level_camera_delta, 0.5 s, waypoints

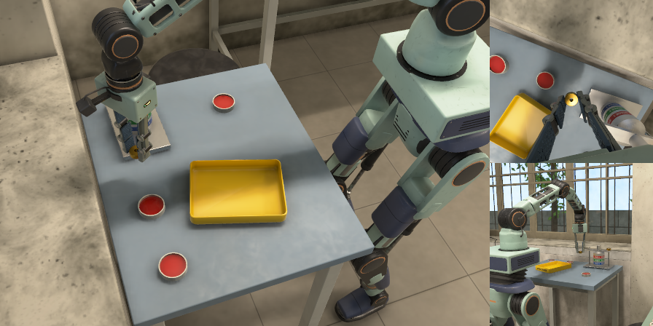R -178 821 698, 0 100 1, -83 -1 55, 28. Base. Camera 929, 4 78 63, 100 -5 0

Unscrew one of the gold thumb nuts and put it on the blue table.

R500567490499576501492 B500500500
